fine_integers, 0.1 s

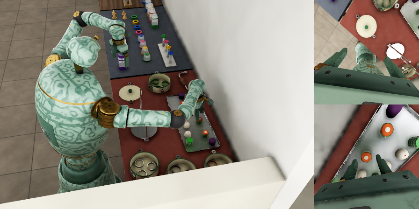R 616 -372 854, 7 -19 -98, -94 -35 0, 54. L 403 86 1094, 0 0 -100, 0 -100 0, 110. Base. Camera -378 -1070 2134, 48 51 -71, 74 -67 2
61590,-37221,85420,24743,-17267,2506,5431,40321,8567,109420,31414,12,-24,11000,0,0,0

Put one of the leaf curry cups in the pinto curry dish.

61766,-37188,84053,24721,-17435,2610,5031,40303,8574,109429,31413,12,-12,11000,0,2,1
